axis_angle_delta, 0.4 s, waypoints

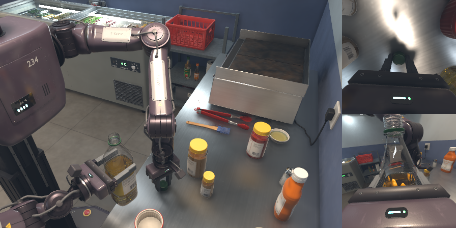R 384 35 1108, 33 94 0, 94 -33 0, 78. L 471 131 918, -1 0 -100, -51 -86 0, 35. Camera 725 -379 1693, -32 72 -62, 91 41 1

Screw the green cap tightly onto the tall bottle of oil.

right position: 0.0 0.0 0.1; rotation: 0.76 -0.65 0.00 0.1; gripper: 7.3
left position: 0.1 -0.1 8.7; rotation: -0.37 -0.87 -0.32 1.6; gripper: 2.9
